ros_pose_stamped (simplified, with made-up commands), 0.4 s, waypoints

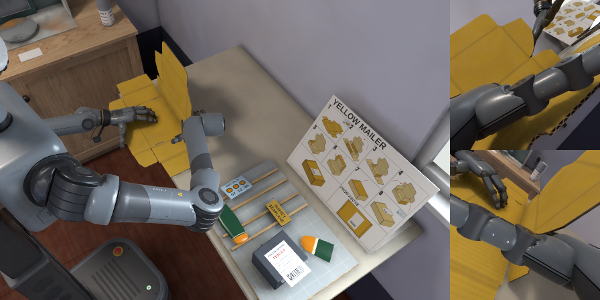R 573 -42 890, 2 2 -100, 42 91 3, 96, tips 123 0 31, 33 143 96, 6 153 101, -22 146 95. L 475 197 828, 49 -24 -84, -74 40 -55, 92, tips 124 -2 32, 29 -110 122, 6 -111 123, -18 -107 121. Base. Camera 21 -731 2019, 41 42 -81, 71 -70 0
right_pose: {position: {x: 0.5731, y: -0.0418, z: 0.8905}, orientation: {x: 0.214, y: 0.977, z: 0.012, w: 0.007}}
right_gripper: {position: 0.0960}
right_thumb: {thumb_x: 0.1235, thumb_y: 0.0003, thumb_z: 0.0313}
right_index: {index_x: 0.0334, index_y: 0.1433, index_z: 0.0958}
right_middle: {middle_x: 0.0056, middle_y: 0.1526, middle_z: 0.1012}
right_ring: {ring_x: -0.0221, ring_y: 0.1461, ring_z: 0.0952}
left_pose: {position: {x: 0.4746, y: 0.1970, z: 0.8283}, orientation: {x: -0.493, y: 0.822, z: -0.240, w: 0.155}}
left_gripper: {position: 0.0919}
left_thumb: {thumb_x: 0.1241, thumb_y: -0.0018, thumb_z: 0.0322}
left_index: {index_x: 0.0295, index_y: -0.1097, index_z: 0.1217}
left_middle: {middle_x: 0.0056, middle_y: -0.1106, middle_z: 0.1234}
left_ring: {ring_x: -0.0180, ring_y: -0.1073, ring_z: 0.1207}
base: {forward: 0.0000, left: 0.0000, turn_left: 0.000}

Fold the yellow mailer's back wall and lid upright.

right_pose: {position: {x: 0.5751, y: -0.0413, z: 0.8873}, orientation: {x: 0.213, y: 0.977, z: 0.009, w: 0.007}}
right_thumb: {thumb_x: 0.1235, thumb_y: 0.0003, thumb_z: 0.0314}
right_index: {index_x: 0.0334, index_y: 0.1412, index_z: 0.0979}
right_middle: {middle_x: 0.0056, middle_y: 0.1530, middle_z: 0.1010}
right_ring: {ring_x: -0.0220, ring_y: 0.1467, ring_z: 0.0936}
left_pose: {position: {x: 0.4717, y: 0.1979, z: 0.8155}, orientation: {x: -0.492, y: 0.830, z: -0.223, w: 0.138}}
left_gripper: {position: 0.0766}
left_thumb: {thumb_x: 0.1236, thumb_y: -0.0003, thumb_z: 0.0311}
left_index: {index_x: 0.0284, index_y: -0.1030, index_z: 0.1242}
left_middle: {middle_x: 0.0056, middle_y: -0.0959, middle_z: 0.1255}
left_ring: {ring_x: -0.0175, ring_y: -0.1027, ring_z: 0.1231}
base: {forward: 0.0001, left: 0.0000, turn_left: 0.000}
